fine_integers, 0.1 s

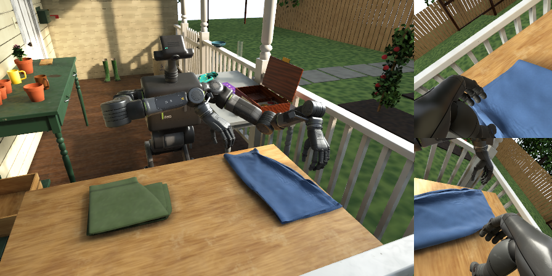R 443 124 182, 6 7 -100, 71 70 9, 49, tips 15 15 124, 21 79 126, 4 79 126, -13 80 121, -28 81 109. L 622 430 129, 2 -18 -98, -99 14 -5, 50, tips 15 -14 124, 21 -79 126, 4 -79 125, -13 -79 122, -28 -82 109. Base. Camera 1336 -247 756, -82 28 -50, 32 95 0
44250,12415,18221,12028,28646,1315,4931,1458,1461,12418,2124,7900,12556,375,7884,12563,-1264,7977,12150,-2781,8140,10925,62153,42955,12864,19810,-22990,2286,4962,1494,-1437,12435,2115,-7890,12558,405,-7909,12540,-1252,-7942,12174,-2769,-8155,10939,0,0,0

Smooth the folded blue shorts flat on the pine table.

46451,14471,17706,13141,28417,1529,5067,1459,1363,12418,2124,7999,12556,378,7895,12562,-1264,8077,12150,-2781,8240,10925,61904,42962,12704,19811,-22980,2284,5101,1494,-1337,12435,2115,-7990,12558,405,-8009,12540,-1252,-8042,12174,-2769,-8255,10939,12,-24,0
